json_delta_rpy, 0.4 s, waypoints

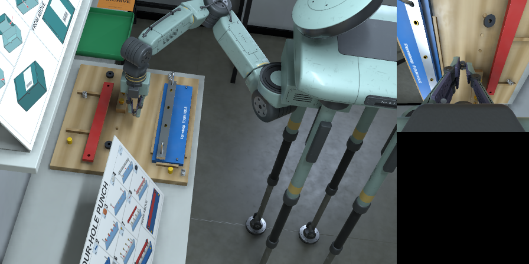R 659 40 939, 1 -1 -100, 100 1 1, 13. Base. Camera 483 1234 2311, -2 -64 -77, -99 -9 10

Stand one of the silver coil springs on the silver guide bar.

{"arm": {"position": {"x": -78.0, "y": 62.8, "z": -3.7}, "rotation": {"roll": 0.4, "pitch": 0.4, "yaw": 0.0}, "grip": 0.07}, "base": {"forward": 0.1, "left": 0.0, "turn_left": 0.0}}
